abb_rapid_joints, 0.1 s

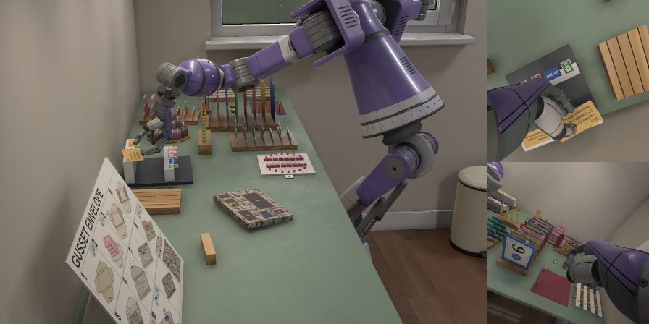R joints 134 97 -95 129 104 -57 -4, 395 -278 283, 2 14 -99, 81 58 10, 0, tips 33 78 94, 29 110 121, 5 40 64, -10 38 59. L joints 85 0 77 93 -47 -86 149, 431 599 107, 49 67 -55, 32 45 83, 22, tips 15 -31 124, 24 -66 127, 6 -69 127, -10 -40 66. Torso joints 414. Base. Camera -805 1774 730, 55 -75 -37, -81 -59 -1
T_ROB_R: MoveAbsJ [134.0,97.2,-95.2,128.9,103.8,-57.5,-3.5], vmax, fine, tool0;
T_ROB_R: g_MoveTo 0.0;
T_ROB_R: Set_thumb [33.0,78.4,94.2];
T_ROB_R: Set_index [28.6,109.9,121.2];
T_ROB_R: Set_middle [5.2,39.7,64.3];
T_ROB_R: Set_ring [-9.7,38.0,59.0];
T_ROB_L: MoveAbsJ [85.4,0.3,77.4,93.1,-47.2,-85.9,148.6], vmax, fine, tool0;
T_ROB_L: g_MoveTo 21.6;
T_ROB_L: Set_thumb [15.2,-31.0,124.3];
T_ROB_L: Set_index [24.1,-66.4,126.6];
T_ROB_L: Set_middle [6.5,-68.8,127.2];
T_ROB_L: Set_ring [-9.9,-40.1,65.9];
Set_torso [413.9];
Set_base [0.0,0.0,0.0];

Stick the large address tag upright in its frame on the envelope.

T_ROB_R: MoveAbsJ [133.9,97.4,-95.2,129.0,103.9,-57.4,-3.7], vmax, fine, tool0;
T_ROB_R: Set_thumb [33.0,78.4,95.0];
T_ROB_R: Set_index [28.6,110.6,121.0];
T_ROB_R: Set_middle [5.2,39.7,64.2];
T_ROB_R: Set_ring [-9.7,38.0,59.1];
T_ROB_L: MoveAbsJ [85.6,0.1,77.1,93.5,-47.4,-86.0,148.5], vmax, fine, tool0;
T_ROB_L: g_MoveTo 5.6;
T_ROB_L: Set_thumb [15.3,-31.1,124.3];
T_ROB_L: Set_index [23.1,-56.9,123.6];
T_ROB_L: Set_middle [5.5,-55.3,122.2];
T_ROB_L: Set_ring [-9.9,-40.1,65.2];
Set_base [-0.3,0.0,0.0];
